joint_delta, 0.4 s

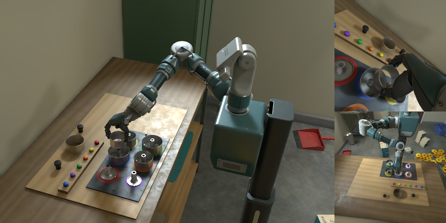R joints 103 36 -112 117 -125 73 -85, 531 -56 117, 0 -1 -100, 99 -10 0, 62, tips 15 8 125, 26 85 125, 8 85 125, -10 42 56, -22 42 51. Torso joints 695. Base. Camera 20 1081 1135, 21 -79 -58, -96 -28 4

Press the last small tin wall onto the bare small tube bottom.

R489398527577498574610485t509564472i496467493m498467489r500500500l500500500 T501 B500500500
